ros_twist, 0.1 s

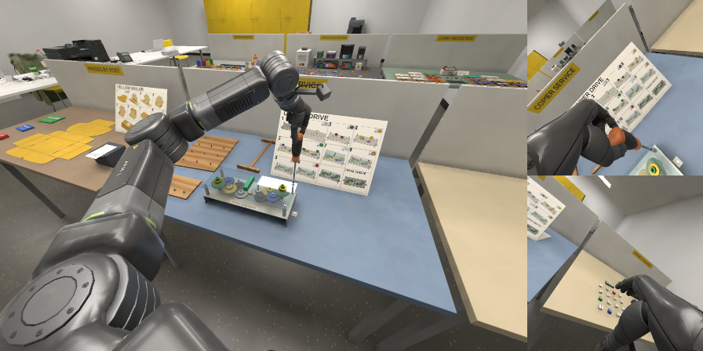R 405 -411 223, 42 2 -91, 91 5 42, 96, tips 15 -12 123, 21 106 124, 4 106 125, -13 107 122, -28 104 102. L 577 299 291, -1 1 -100, -100 -3 1, 12, tips 16 -26 124, 16 -61 125, 7 -45 62, -11 -43 56, -22 -42 51. Base. Head 37 38. Camera 80 52 590, 60 47 -64, 60 -80 -3

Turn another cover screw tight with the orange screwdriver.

right_twist: {linear: {x: 0.000, y: 0.000, z: 0.000}, angular: {x: 0.00, y: 0.00, z: 0.00}}
right_gripper: {position: 0.096}
right_thumb: {thumb_x: 0.000, thumb_y: 0.000, thumb_z: 0.000}
right_index: {index_x: 0.000, index_y: 0.000, index_z: 0.000}
right_middle: {middle_x: 0.000, middle_y: 0.000, middle_z: 0.000}
right_ring: {ring_x: 0.000, ring_y: 0.000, ring_z: 0.000}
right_little: {little_x: 0.000, little_y: 0.000, little_z: 0.000}
left_twist: {linear: {x: -0.004, y: -0.022, z: -0.001}, angular: {x: 0.00, y: 0.00, z: -1.96}}
left_gripper: {position: 0.000}
left_thumb: {thumb_x: 0.000, thumb_y: 0.000, thumb_z: 0.000}
left_index: {index_x: 0.000, index_y: 0.000, index_z: 0.000}
left_middle: {middle_x: 0.000, middle_y: 0.000, middle_z: 0.000}
left_ring: {ring_x: 0.000, ring_y: 0.000, ring_z: 0.000}
left_little: {little_x: 0.000, little_y: 0.000, little_z: 0.000}
cmd_vel: {linear: {x: 0.000, y: 0.000}, angular: {z: 0.00}}
head: {pan: 0.00, tilt: 0.00}
